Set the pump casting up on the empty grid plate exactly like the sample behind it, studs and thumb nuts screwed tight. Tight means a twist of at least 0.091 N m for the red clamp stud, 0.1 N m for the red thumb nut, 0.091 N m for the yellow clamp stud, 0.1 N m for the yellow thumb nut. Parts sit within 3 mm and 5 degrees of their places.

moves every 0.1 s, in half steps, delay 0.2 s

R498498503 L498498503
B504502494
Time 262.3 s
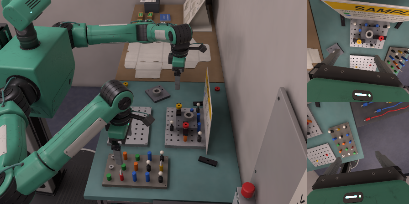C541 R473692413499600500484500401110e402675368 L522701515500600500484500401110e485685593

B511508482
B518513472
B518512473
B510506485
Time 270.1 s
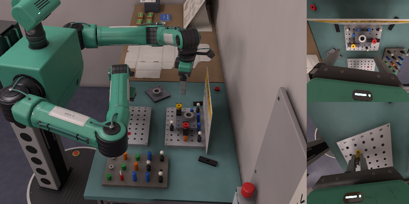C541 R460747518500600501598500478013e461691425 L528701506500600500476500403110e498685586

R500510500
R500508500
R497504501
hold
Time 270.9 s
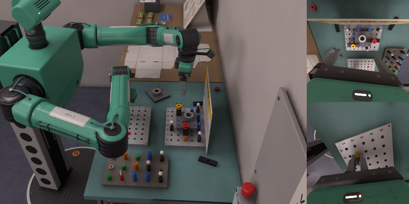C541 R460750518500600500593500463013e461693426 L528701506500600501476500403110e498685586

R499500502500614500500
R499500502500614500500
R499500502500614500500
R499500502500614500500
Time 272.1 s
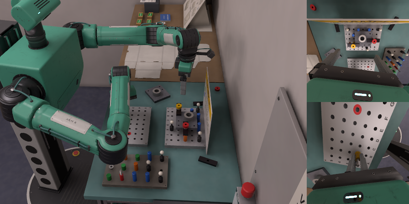C541 R460750518500600500401500487013e459703426 L528701506500600501476500403110e498685586

R497500501500614500500
R497500501500614500500e500492496
R497500501501614498500
R497500501500614500500
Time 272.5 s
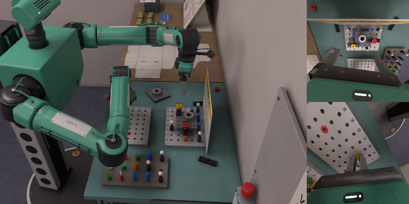C541 R460750518500600500426500568013e459705426 L528701506500600501476500403110e498685586

R497500501500614500500
R497500501500614500500e501490498
R497500501500614500500e503478495
R497500501500614500500
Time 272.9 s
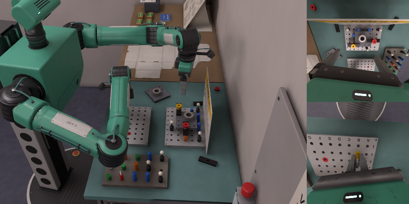C541 R460750518500600500505500600013e459706426 L528701506500600501476500403110e498685586

R497500501500612500500
R497500501500612500500
R499500502500606500500
R499500502500566500500
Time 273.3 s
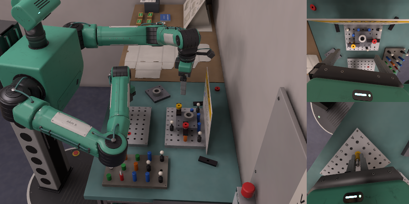C541 R460750518500600500580500560013e459708427 L528701506500600500476500403110e498685586

R499500502500522500500
hold
hold
R497498501500500500500
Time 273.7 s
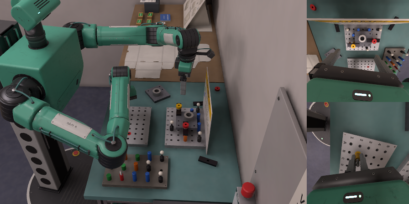C541 R460750518500600500594500534013e458709427 L528701506500600500476500403110e498685586

hold
hold
hold
R497498501500500500500
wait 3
R497500501500448500510
R499500502500398500509
R499500502500386500500
R499498502500384500500
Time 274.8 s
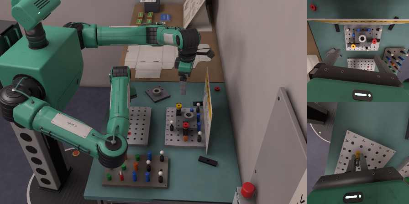C541 R460750518500600500575500567023e459707427 L528701506500600500476500403110e498685586

R498498499500384500500
R498498499500384500500
R498498499501384498500
R497500501500384500500
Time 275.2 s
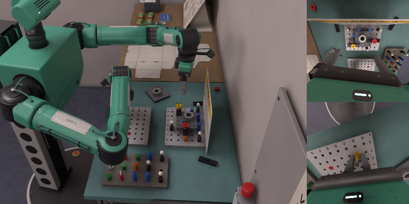C541 R460750518500600500495500600022e460703426 L528701506500600500476500403110e498685586

R497500501500384500500
R498498499500384500500
R498498499500384500500
R497498501500384500500
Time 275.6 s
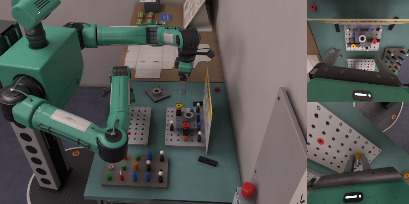C541 R460750518500600500419500558022e460699426 L528701506500600500476500403110e498685586

R497498501502384501500
R497498501502384501500
R498498499500384500500
R498498499500384500500
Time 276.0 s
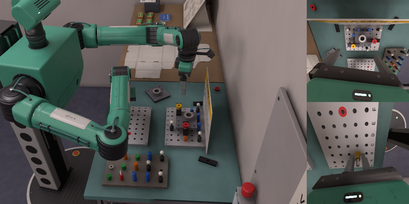C541 R460750518500600500404500473022e460696426 L528701506500600500476500403110e498685586

R499498502500384500500
R497498501500384500500e502482501
R498500499500384500500
R498500499500384500500
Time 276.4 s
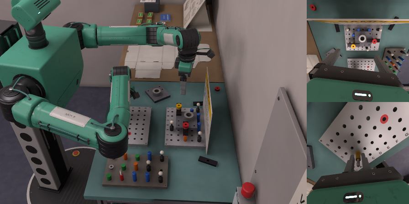C541 R460750518499600500461500408022e461692426 L528701506500600500476500403110e498685586

R497498501500384500500
R497498501500384500500
R498498499500384500500
R498498499500392500500
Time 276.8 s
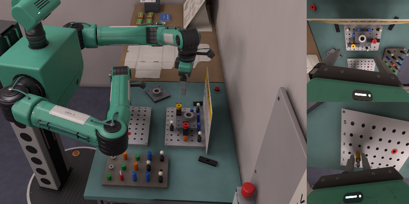C541 R460750518499600500548500412022e461690426 L528701506500600500476500403110e498685586

R498498499500430500500
R497498501500470500500
R497500501500490500500
R497500501500504500478
